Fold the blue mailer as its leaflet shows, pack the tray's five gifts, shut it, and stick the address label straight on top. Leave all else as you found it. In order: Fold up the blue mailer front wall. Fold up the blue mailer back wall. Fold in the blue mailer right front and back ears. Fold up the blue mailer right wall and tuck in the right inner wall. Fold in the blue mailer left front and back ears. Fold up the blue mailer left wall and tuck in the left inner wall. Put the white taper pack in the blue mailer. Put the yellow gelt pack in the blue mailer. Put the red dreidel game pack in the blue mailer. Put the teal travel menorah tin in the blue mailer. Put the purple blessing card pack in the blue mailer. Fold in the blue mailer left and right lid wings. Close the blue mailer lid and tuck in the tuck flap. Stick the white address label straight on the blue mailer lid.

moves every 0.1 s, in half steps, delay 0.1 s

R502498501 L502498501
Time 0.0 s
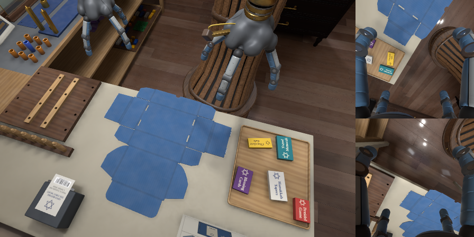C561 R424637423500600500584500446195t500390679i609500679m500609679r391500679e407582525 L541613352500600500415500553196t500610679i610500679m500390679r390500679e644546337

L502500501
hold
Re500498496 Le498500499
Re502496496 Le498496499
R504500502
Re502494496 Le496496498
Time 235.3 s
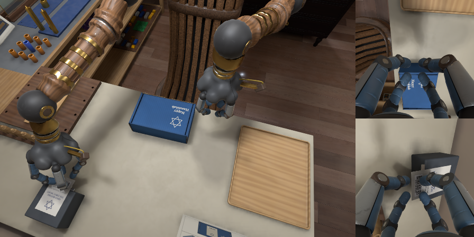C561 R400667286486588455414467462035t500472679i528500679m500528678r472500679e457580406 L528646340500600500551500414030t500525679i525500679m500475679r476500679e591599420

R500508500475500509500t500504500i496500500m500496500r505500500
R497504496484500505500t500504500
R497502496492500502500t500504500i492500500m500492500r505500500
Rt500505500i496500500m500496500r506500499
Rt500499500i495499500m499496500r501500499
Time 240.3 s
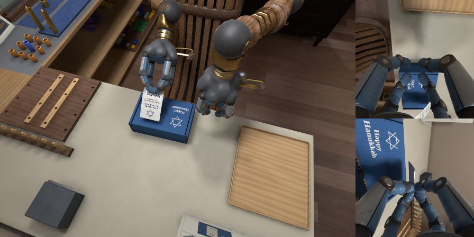C561 R475645357479550416423438483002t500488673i510500673m500510672r489499674e437594505 L528646340500600500551500414030t500525679i525500679m500475679r476500679e590599420

R515524493
hold
hold
Rr513503492
R499500502 L499498502i499500500
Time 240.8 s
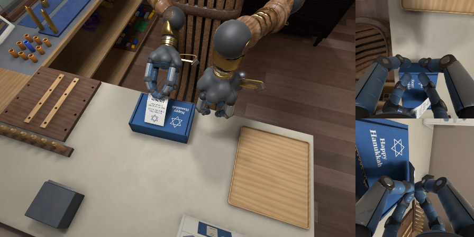C561 R478649355479550416423439483002t500488674i510500673m500510672r489499674e440596502 L528646340500600500551500414030t500525679i525500679m500475679r476500679e590599420

L491498500t500497498i495500497m500504498r504500498
R502502501 L485500499t500499500i499500500m500501500r501500500
R501504503 L482500499t500497499i496500498m500504498r504500498e476504498
R498504504 L480498498t500496498i493500497m500506497r506500497
R500504504 L483498498t500501501i501500501m500499501r499500501
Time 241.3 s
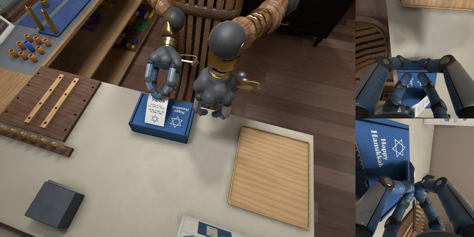C561 R478650355479550416423439483002t500488674i510500673m500510672r489499674e440596501 L525646339500600500551500414025t500523678i522500678m500478677r478500677e586600420

R501502503 L483500498r497500502
R501502503 L482500499t500503502
R501502503 L480498498e446504520
R501504503 L481498494497500501500e408502539
R501504503 L480500498e381498551
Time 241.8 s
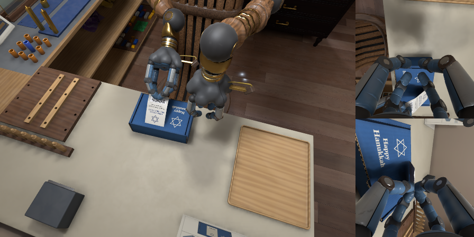C561 R478651355479550416423439483002t500488674i510500673m500510672r489499674e440596502 L520646337500600500551500414028t500524679i523500679m500477679r477500679e575601423

R500506504 L470502502e379490543
R501510507 L454502497499500497500e397484521
R502514505 L445500493e417482505
R502518508 L436502492e417480505
R505520512 L425506496t500499500i499500500m500501500r501500500e419476506
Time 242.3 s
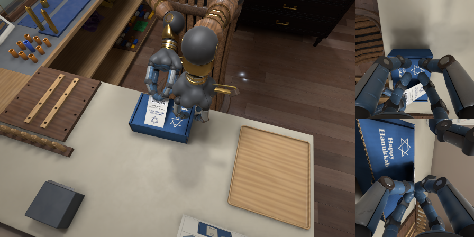C561 R478655356479550416423439483002t500488674i510500673m500510672r489499674e440596501 L508647336500600501551501414028t500524679i523500679m500477679r477500679e546598431

R507522517 L419508502e435478503
R506524519 L421510507e449482502
R503516515 L427516513e460484506
L430526516e467486507
R504500502 L433540518e472488505
